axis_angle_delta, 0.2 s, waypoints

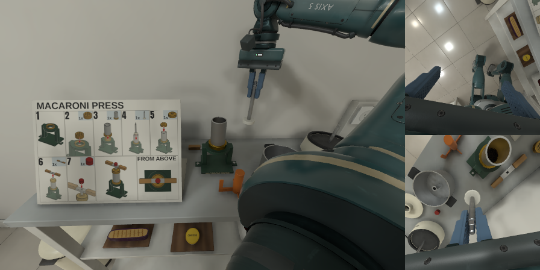R 284 -484 269, 0 -1 -100, 97 24 -1, 12. L 323 263 310, 0 0 -100, 0 -100 0, 110. Base. Head -45 32. Camera 93 -63 385, 60 -60 -53, -71 -71 0

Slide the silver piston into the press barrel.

right position: 2.5 5.0 3.5; rotation: 0.03 -0.03 1.00 13.5; gripper: 0.0
left position: 0.0 0.0 0.0; rotation: -0.99 0.05 0.16 0.1
base: 0.0 0.0 0.0
